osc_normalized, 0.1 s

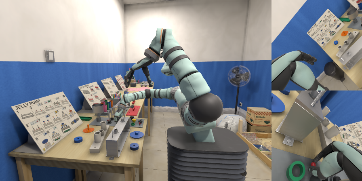R 587 -66 15, 1 -1 -100, 50 87 0, 3, tips 13 29 103, 13 51 104, 5 37 56. L 365 362 382, 0 0 -100, -100 0 0, 81, tips 13 10 103, 18 -89 104, 3 -90 105. Base. Camera 286 951 467, 15 -97 -18, -99 -15 -2

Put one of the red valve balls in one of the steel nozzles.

[0.001, 0.003, 0.067, 0.000, 0.000, 0.000, 1.00, 0.000, 0.000, 0.000, 0.000, 0.000, 0.000, 0.000, 0.000, 0.000, 0.000, 0.000, 0.000, 0.000, 0.000, 0.000, -1.00, 0.000, 0.000, 0.000, 0.000, 0.000, 0.000, 0.000, 0.000, 0.000, 0.000, 0.000, 0.000]
